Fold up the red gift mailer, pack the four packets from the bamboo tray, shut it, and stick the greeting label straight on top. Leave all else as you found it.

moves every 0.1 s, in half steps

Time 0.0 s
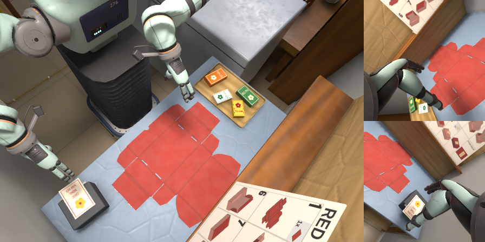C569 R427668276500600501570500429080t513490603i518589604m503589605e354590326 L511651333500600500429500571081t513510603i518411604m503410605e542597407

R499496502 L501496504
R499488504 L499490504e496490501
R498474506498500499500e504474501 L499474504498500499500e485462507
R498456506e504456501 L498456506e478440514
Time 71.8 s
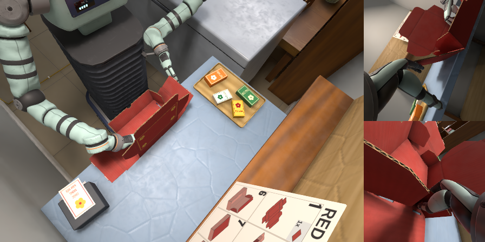C569 R476723303521596484588489546000t511533604i518543606m504542605e384683332 L510713381548577457479558579081t512510603i518410604m503410605e537669466

L461466463488480511500e454556478
L460468460490482510500e447556473
L457474458491484508500e442552466
L454480455491486508500e440548459
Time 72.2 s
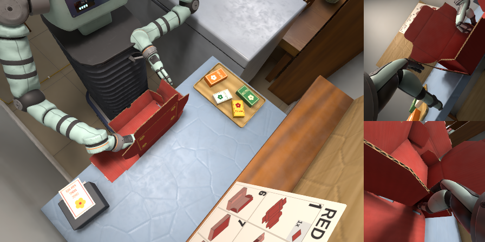C569 R476723303521596484588489546000t511533604i518543606m504542605e384683332 L500706372547577457462562569081t512511603i518411604m503410605e525681460

L454486452491488508500e438544455
L454492452492488507500e437538454
L457494452495490503500
L458496453496496502500
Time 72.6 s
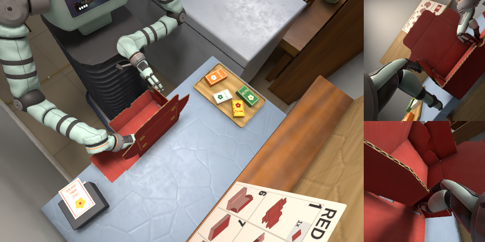C569 R476723303521596484588489546000t511533604i518543606m504542605e384683332 L490704362548577457454563562081t512511603i517412604m503410605e511689449

L471500456499498502500
L490504458500500503500i502501500
L504508460i503502500
L513510459502502501500i502503501e511492468
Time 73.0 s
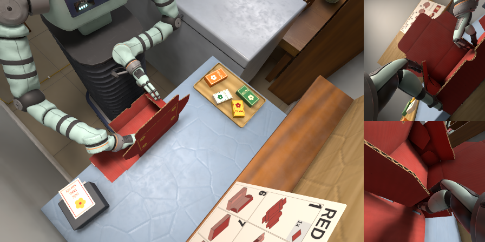C569 R475723303521596484588489546000t511533604i518543606m504542605e384683332 L488706353548577457452563561081t512511603i517413604m503410605e506691442

L512514460507502508500i502505502
L507520462516502515500i502506503
L505520468521500522500t501498501i502506502
L505518475523500526500
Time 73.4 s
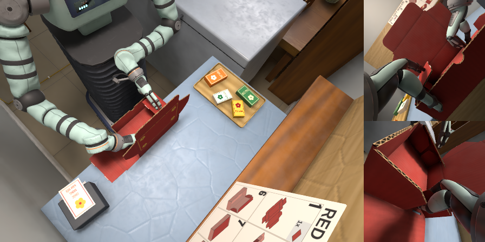C569 R475723303521596484588489546000t511533604i518543606m504542605e384683332 L489710347537587467445549567081t512513602i518418606m503410605e506690437

L507516482525502526500i501502500e497496485
L509516486525502526500t501496501e505492484
L508512491519500521500t501497501i500499499e509494486
hold
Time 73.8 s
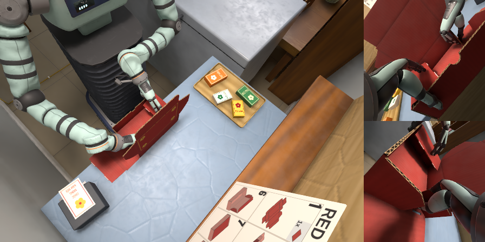C569 R475723303521596484588488546000t511533604i518543606m504542605e384683332 L489712345522595480439530574081t513510603i519419606m503409605e506689433

Li500497499
Li499494499m500502500
Li499494499
L503504500500502500500t500495502i499504501m500505501
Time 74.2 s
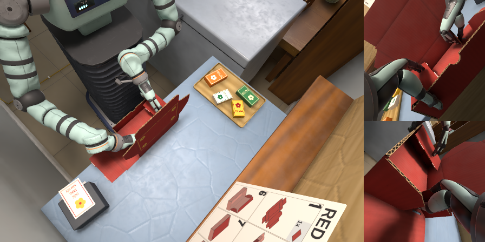C569 R475723303521596484588489546000t511533604i518543606m504542605e384683332 L489712345522595480440530574081t513510603i518413605m503409604e506689433

L501508511502516494500i500513501m500511501
L498512522503528487500t500496501i500514500m500514501
L497514526504532485500t500502500
L499514527504534485500m500513500
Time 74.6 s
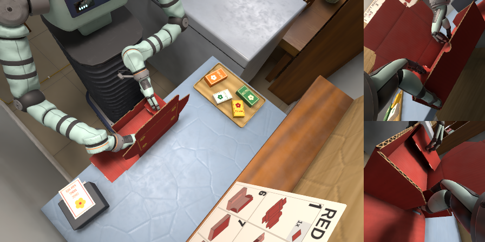C569 R475723303521596484588489546000t511533604i518543606m504542605e384683332 L488714350527593476459533585074t513508604i518427605m504416605e514686437

L500512523504534485500i500502500m500513500e558468511
L502510517505532484500t500493502i500505501m500502501
L506508512507532482500t500491502i500505500
L507506511507532482500
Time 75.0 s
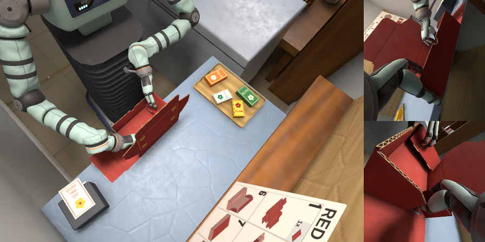C569 R476723303521596484588489546000t511533604i518543606m504542605e384683332 L489716353533590471486535593066t513502605i518428605m504419606e525679438

L508506506505532484500t500494501i500506500m500502500
L509504502505532484500e544456487
L513502497507532482500e542452480
L516502490508530481500i500506500e537452476
